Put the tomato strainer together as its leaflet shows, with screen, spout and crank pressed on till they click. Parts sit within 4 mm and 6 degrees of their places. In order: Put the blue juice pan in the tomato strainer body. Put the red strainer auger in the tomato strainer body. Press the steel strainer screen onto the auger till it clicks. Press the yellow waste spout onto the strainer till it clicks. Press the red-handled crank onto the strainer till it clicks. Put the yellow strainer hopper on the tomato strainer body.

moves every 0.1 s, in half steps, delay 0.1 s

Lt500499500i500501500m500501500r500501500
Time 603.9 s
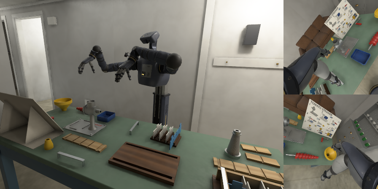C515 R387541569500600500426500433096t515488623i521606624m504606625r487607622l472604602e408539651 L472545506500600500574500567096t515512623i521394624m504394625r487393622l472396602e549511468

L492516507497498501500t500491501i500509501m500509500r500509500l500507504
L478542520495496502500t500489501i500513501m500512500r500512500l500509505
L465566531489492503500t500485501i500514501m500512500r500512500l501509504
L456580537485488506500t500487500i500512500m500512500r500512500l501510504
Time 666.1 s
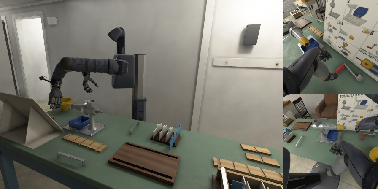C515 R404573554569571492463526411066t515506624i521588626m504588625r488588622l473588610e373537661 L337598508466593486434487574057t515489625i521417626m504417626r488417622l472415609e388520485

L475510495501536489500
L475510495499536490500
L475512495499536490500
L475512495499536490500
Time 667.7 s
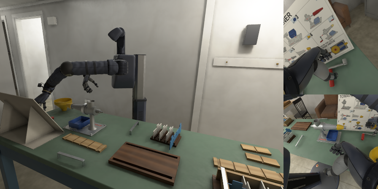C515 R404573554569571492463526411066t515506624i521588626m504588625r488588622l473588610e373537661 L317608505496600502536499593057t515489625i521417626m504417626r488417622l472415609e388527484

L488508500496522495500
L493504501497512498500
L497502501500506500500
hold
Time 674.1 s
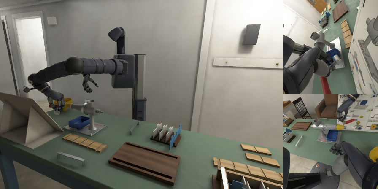C515 R404573554570571492463526411066t515506624i521588626m504588625r488588622l473588610e373537661 L371591472502599517400502504002t516464623i521446626m503448625r488451622l472451610e415519447

L543488481499462490500
L542490478499464490500
L539492480501468489500
L525496489501480494500
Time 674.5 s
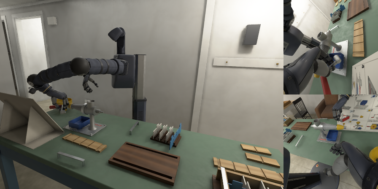C515 R404573554570571492463526411066t515506624i521588626m504588625r488588622l473588610e373537661 L381589467504598517403508476002t516464623i521446626m504448625r488451622l472451610e425520440

L508498498499492497500
hold
L499500502
L504500497500498500500
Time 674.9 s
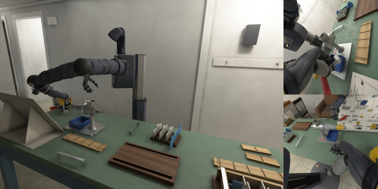C515 R404573554570571492463526411066t515506624i521588626m504588625r488588622l473588610e373537661 L384588466506598518406512467002t516464623i521446626m504448625r488451622l472451610e428520438

L519498490500486496500t498463480i497528484
L537494484500472491500
L543492481500464488500
L545492482500462488500
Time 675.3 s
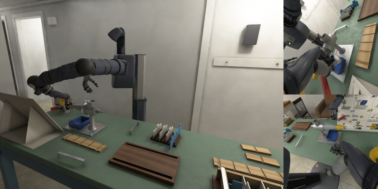C515 R404573554570571492463526411066t515506624i521588626m504588625r488588622l473588610e373537661 L388587464507598518411515457002t516465623i521447626m504448625r488450622l472451610e433520436

L545492482500464488500
L545494482501464487500
L545494482501464487500
L545496482499466486500
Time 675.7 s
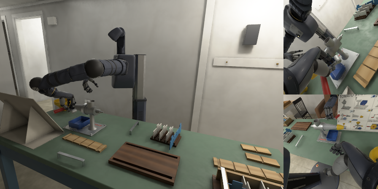C515 R404573554570571492463526411066t515506624i521588626m504588625r488588622l473588610e373537661 L397586460511597520428522434002t516465623i521447626m504448625r488450622l472451610e445521432

L544496483499466486500
L544496483502464485500
L546498484500464484500
L546500484500466484500
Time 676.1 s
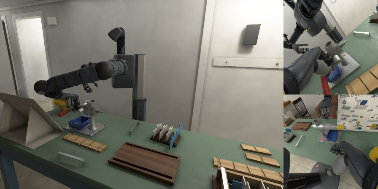C515 R404573554570571492463526411066t515506624i521588626m504588625r488588622l473588610e373537661 L406585457515596523447528420002t516465623i521447626m504448625r488450622l472451610e458523430

L546500484500466484500
L545502486500466484500
L544502488500466484500
L544504488501466482500
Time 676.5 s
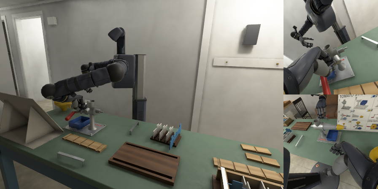C515 R404573554570571492463526411066t515506624i521588626m504588625r488588622l473588610e373537661 L417585453521594528478533408002t516465623i521447626m504448625r488450622l472451610e471525430

L545506489501466482500
L544506490501466482500t497463480m501510494
L543508492501468482500e556514515
L542510494501468482500e553520516
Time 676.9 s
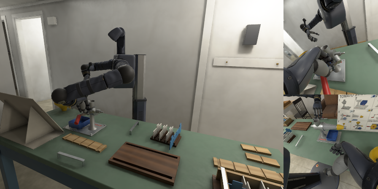C515 R404573554570571492463526411066t515506624i521588626m504588625r488588622l473588610e373537661 L426585451525591534503534406002t516465623i521447626m504448625r488450622l472451610e484527431

R500500500 L540512495502468480500e550516517
L541512496502468480500e548508517
L540514497502468480500
L537516500504468481500
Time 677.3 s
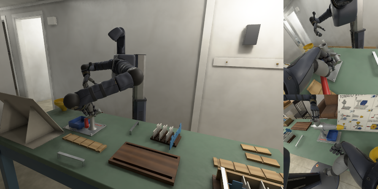C515 R404573554570571492463526411066t515506624i521588626m504588625r488588622l473588610e373537661 L436588450529586542534532412002t515465623i521447626m504448625r488450622l472451610e495530435

L535518503505468480500
L533520507503468479500
L531520510503468479500
L527518513505468480500
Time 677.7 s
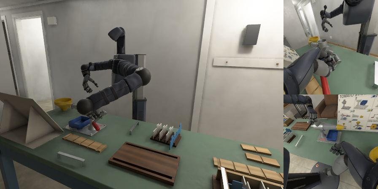C515 R404573554570571492463526411066t515506624i521588626m504588625r488588622l473588610e373537661 L444591451530580552559527424002t515465623i521447626m504448625r488450622l472451610e504530439

L522518514505470480500e536502522
L518518517505470480500
L511514518504476481500
L506508515503482486500
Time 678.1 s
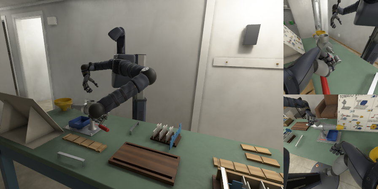C515 R404573554569571492463526411066t515506624i521588626m504588625r488588622l473588610e373536661 L449595454529575560576520438002t515465623i521447625m504448625r488449622l472451610e512530444

L502502508501490494500
L501500503499496497500
hold
L500502500
